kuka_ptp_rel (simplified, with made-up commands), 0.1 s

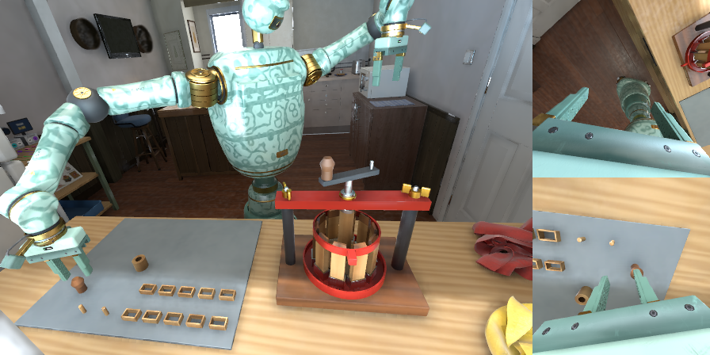R joints 73 101 -108 69 -87 66 -31, 192 -724 94, -1 1 -100, -43 -90 0, 42. L joints 138 53 -109 111 158 -118 95, 398 255 427, 0 0 -100, 0 -100 0, 110. Torso joints 376. Base. Camera 840 -555 543, -73 49 -47, 59 80 -9

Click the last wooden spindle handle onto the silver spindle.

R: PTP_REL {A1 -0.09, A2 -0.91, A3 -2.16, A4 -2.48, A5 3.47, A6 -0.97, A7 -1.49}
